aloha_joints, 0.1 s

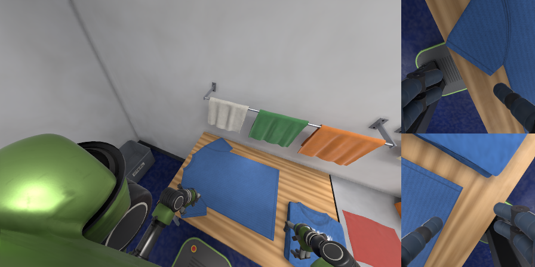R joints 26 -19 127 34 -87 124, 369 -288 1012, 0 0 -100, -82 -57 0, 60, tips 0 -39 145, 12 38 147, -12 38 147. L joints 2 -41 139 19 -63 150, 273 196 1012, -1 0 -100, 91 -42 0, 60, tips 0 39 146, 12 -38 147, -12 -38 146. Torso joints 790. Base. Head 29 46. Camera 106 41 1797, 61 33 -72, 48 -88 0
[0.033, -0.715, 2.431, 0.331, -1.099, 2.620, 0.47, 0.000, 0.039, 0.146, 0.012, -0.038, 0.147, -0.012, -0.038, 0.146, 0.449, -0.324, 2.213, 0.600, -1.515, 2.164, 0.47, 0.000, -0.039, 0.145, 0.012, 0.038, 0.147, -0.012, 0.038, 0.147, 0.790, 0.000, 0.000, 0.000, 0.501, 0.800]

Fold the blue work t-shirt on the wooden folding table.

[0.027, -0.721, 2.434, 0.327, -1.093, 2.625, 0.47, 0.000, 0.039, 0.146, 0.012, -0.038, 0.147, -0.012, -0.038, 0.147, 0.456, -0.328, 2.217, 0.604, -1.516, 2.159, 0.47, 0.000, -0.039, 0.145, 0.012, 0.038, 0.147, -0.012, 0.038, 0.147, 0.790, 0.021, 0.009, 0.024, 0.500, 0.801]
